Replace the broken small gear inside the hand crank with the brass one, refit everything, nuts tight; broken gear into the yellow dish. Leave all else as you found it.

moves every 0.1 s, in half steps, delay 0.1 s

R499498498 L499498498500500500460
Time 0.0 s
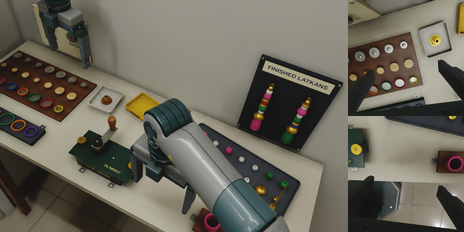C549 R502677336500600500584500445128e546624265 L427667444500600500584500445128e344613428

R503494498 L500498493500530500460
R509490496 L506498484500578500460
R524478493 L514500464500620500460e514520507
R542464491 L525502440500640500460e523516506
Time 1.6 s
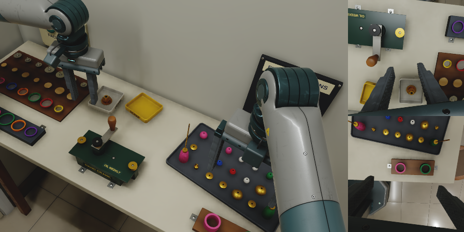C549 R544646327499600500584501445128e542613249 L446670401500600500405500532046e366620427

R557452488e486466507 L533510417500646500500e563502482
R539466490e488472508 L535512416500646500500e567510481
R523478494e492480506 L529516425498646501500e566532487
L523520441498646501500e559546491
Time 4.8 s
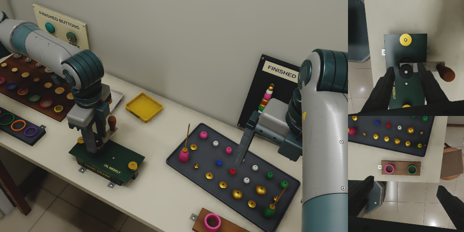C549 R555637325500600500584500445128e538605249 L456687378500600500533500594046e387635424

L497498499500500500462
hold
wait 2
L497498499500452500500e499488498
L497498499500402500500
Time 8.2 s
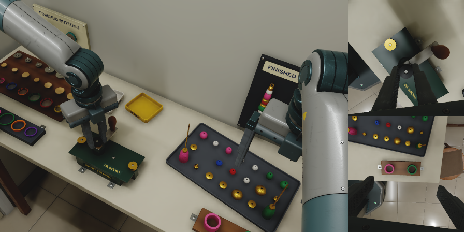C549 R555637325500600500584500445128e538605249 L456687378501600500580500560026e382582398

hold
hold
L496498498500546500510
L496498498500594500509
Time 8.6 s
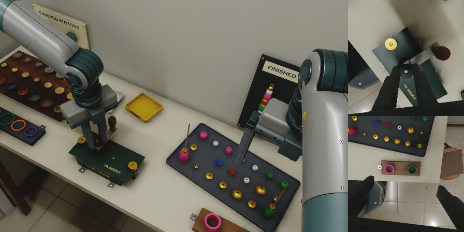C549 R555637325500600500584500445128e538605249 L456687378501600500578499562026e382581398

L497498499500630500500e499560556
L497500502500638500500
L498498501501640502500e504558545
L497498499501640502500
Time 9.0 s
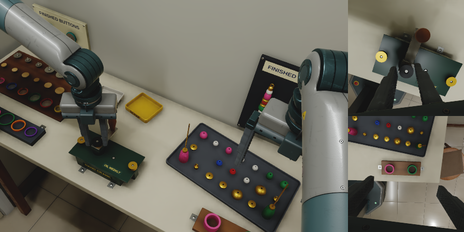C549 R554637325500600500584500445128e538605249 L456687377501600500600499504035e381589406

L499498498500640500500e506556537
L497500499500640500500
L497500499500640500500
L497500499500640500500e507554529
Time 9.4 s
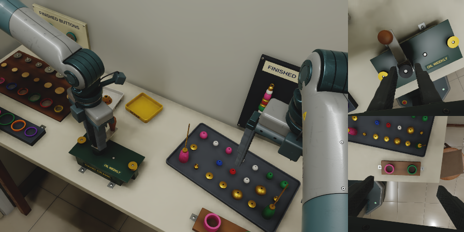C549 R555637325500600500584500445128e538605249 L456687377500600500562500421035e381599413

L497498499500640500500
L497498499500640500500
L497498499502640499500e507548522
L497500499502640499500
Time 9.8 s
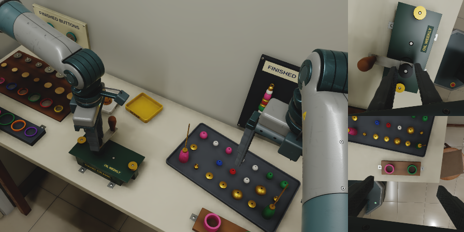C549 R555637325500600500584500445128e538605249 L456686377500600500493500400035e382608417

L497498499500640500500
L497500499500638500500e510546515
L497498499500638500500
L497498499500640500500e508540512
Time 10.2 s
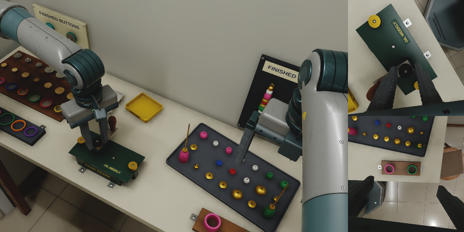C549 R555637325500600500584500445128e538605249 L456687377500600500415500447035e383616421

L497498499500640500500
L497498499500640500500e508536509
L497500499500640500500
L497498499501632497500
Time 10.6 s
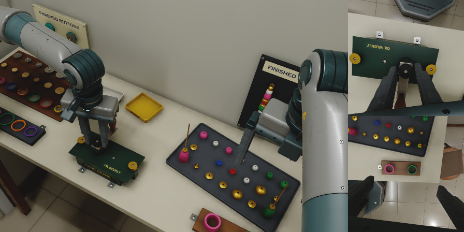C549 R555637325500600500584500445128e538605249 L456686377500600500404500527035e384623423

L497500499499594498500
hold
L497498499500516500500
hold
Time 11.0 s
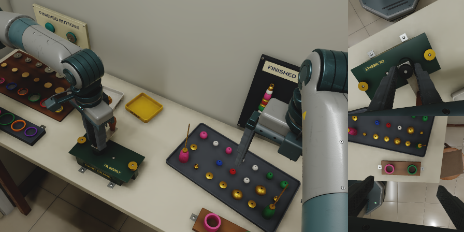C549 R555637325500600500584500445128e538605249 L456687378500600499430501571035e385628424

hold
L497498499500452500465e498484497
L497500499500406500500
L497498499500370500500
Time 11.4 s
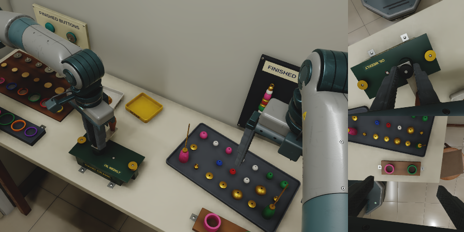C549 R555637325500600500584500445128e538605249 L456687377500600499427500568031e385628424

L497498499500360500500e493462490
L497498499500358500500
L497498499501358502500
L496498501501360502500e494458487
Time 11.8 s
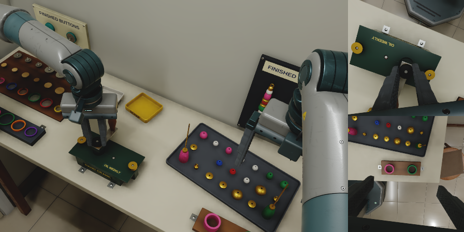C549 R555637325500600500584500445128e538605249 L456687377500600500401500485026e384621422

L496498501500360500500
L496498501500360500500
L496498501500360500500e498458482
L494498499498360501500
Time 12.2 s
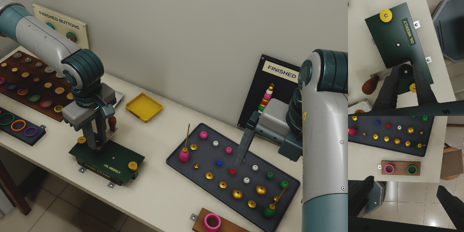C549 R555637325500600500584500445128e538605249 L457687377501600500445500416026e382614420

L494498499498358501500e497452478
L494498499498358501500
L494498499498360501500
L494498499498360501500e500454471
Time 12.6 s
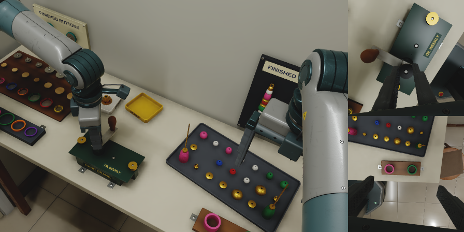C549 R555637325500600500584500445128e538605249 L457686378501600500516500401026e381605416

L494498499498360501500
L496498498500360500500
L496498498500360500500e503448462
L496498498500358500500
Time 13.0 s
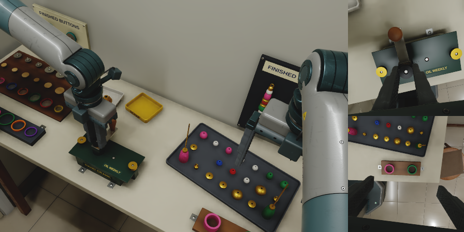C549 R555637325500600500584500445128e538605249 L456686378500600500589500455026e381597411

L496498498500358500500e505444453
L496498498500360500500
L496498498499368498500e508448448
L496498498500406500500
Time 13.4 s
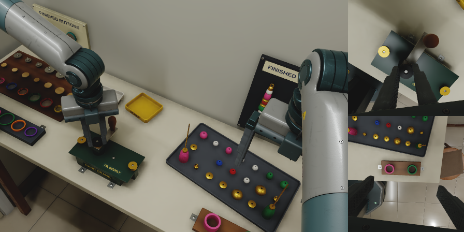C549 R555637325500600500584500445128e538605249 L456686378500600500593500537026e381587403

hold
L496498498500484500500
hold
hold
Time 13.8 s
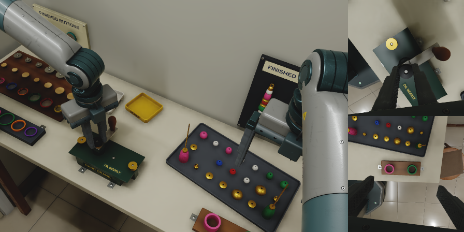C549 R555637325500600500584500445128e538605249 L456686378500600500577500564026e382582398

L496498498500548500510
L496498498500596500509e498542543
L497498499499632498500
L498498501499640498500e499560552
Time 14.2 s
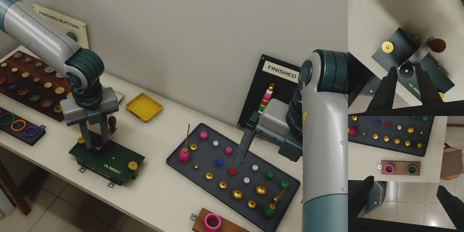C549 R555637324500600500584500445128e538605249 L456686377500600500593500536035e381585401

L498500501500640500500
L499498498500640500500
L499498498500640500500e505558540
L497498499500640500500
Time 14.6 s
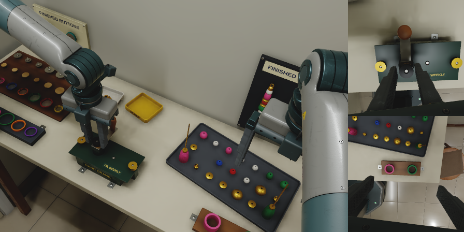C549 R555637325500600500584500445128e538605249 L456686377500600500589500454035e381595410

L497500499502640499500
L497500499502640499500e506552527
L497500499500640500500
L497498499500640500500e507548522
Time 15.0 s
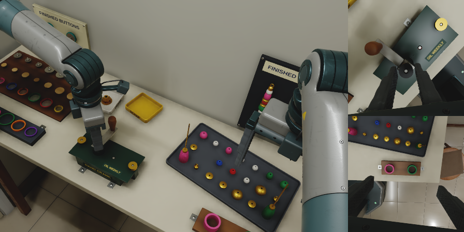C549 R555637325500600500584500445128e538605249 L456686377500600500525500403035e381604416

L497498499500640500500
L497498499500640500500e510546518
L497500499500640500500
L497500499500640500500e509542513
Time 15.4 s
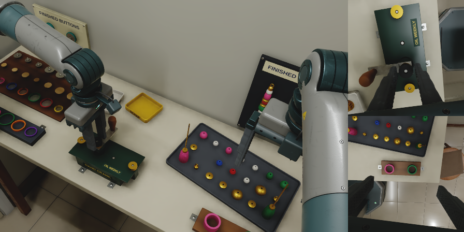C549 R555637325500600500584500445128e538605249 L456686378500600500445500417035e382612419

L497498499502640499500
L497498499502642499500
L496498498500642500500e510542510
L497498499500642500500
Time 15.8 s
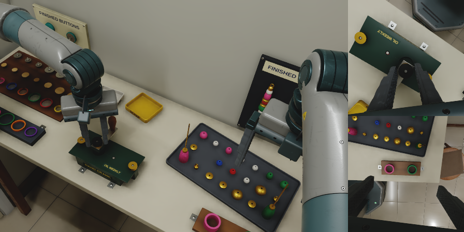C549 R555637325500600500584500445128e538605249 L456686378500600500401500486035e383620422

L497498499500640500500
L497498499500632500500e510538508
L497500499500594500500
hold
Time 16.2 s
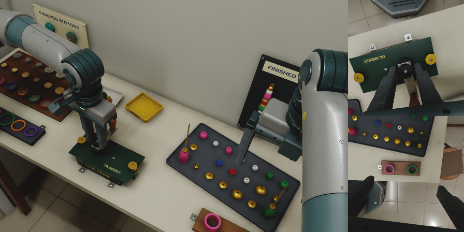C549 R555637325500600500584500445128e538605249 L456686377500600500422500563035e385627423

hold
hold
hold
L497498499500454500465
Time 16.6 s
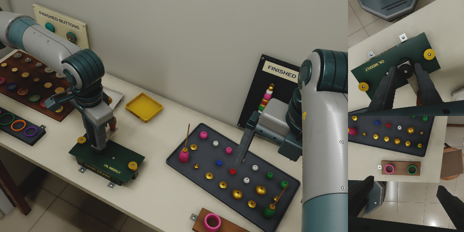C549 R555637325500600500584500445128e538605249 L456686377500600500430500572035e385628424

L497498499500406500500e492472496
L497498499500370500500
L497498499500362500500
L497498499500360500500
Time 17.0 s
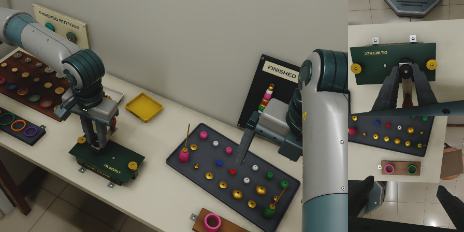C549 R555637325500600500584500445128e538605249 L456686377500600500404500527026e385624423

L497498499502360499500e493462490
L496498501502358499500
L496498501500358500500e493456486
L496498501500358500500
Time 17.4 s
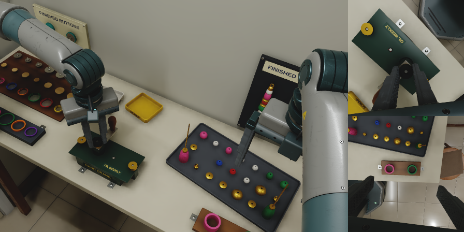C549 R555637325500600500584500445128e538605249 L456686377500600500416500446026e383618421

L496498501500360500500
L496498501500360500500e497454481
L494498499501360502500
L494498499501360502500
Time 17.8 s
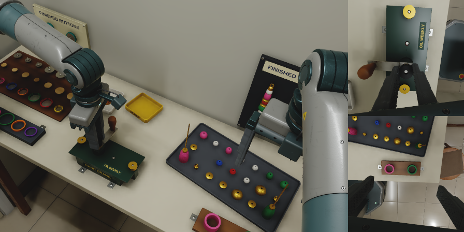C549 R555637325500600500584500445128e538605249 L457686377500600499484499401026e382611419

L494498499501360502500e501452473
L494498499501360502500
L494498499501360502500e501446466
L494498499501360502500
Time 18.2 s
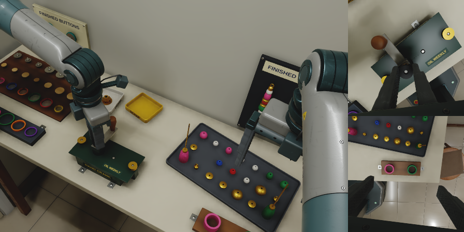C549 R555637325500600500584500445128e538605249 L457686378501600500554499416026e381602415

L496498498500360500500e503446462
L496498498498358501500
L496498498498358501500e506446455
L496498498498360501500
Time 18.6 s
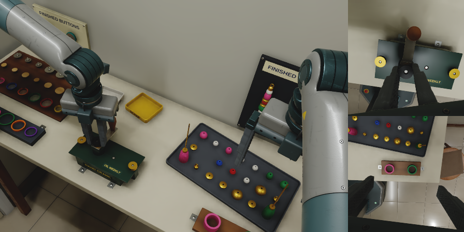C549 R555637325500600500584500445128e538605249 L456686378501600500599499485026e381593408

L496498498500368500500
L496498498500406500500
hold
hold
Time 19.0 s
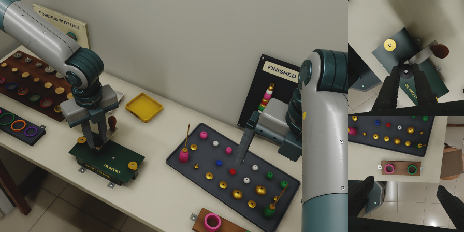C549 R555637325500600500584500445128e538605249 L456686378500600500579500561026e381584400

L496498498500498500500
hold
hold
L496498498500548500510e502520518
L496498498500594500509
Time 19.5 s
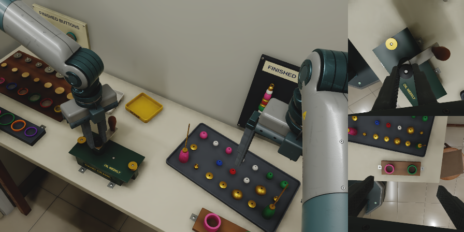C549 R555637325500600500584500445128e538605249 L456686378500600500577500563026e381583400

L497498499500630500500e499556549
L498498501500638500500
L498498501500640500500e504560545
L497498499500640500500
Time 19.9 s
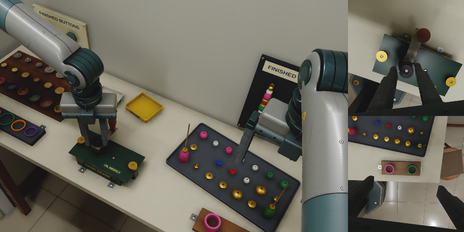C549 R555637325500600500584500445128e538605249 L456686377500600500600500494035e381590406

L497498499500642500500e506556537
L497500499500640500500
L497498499500640500500
L497498499500640500500e509554528
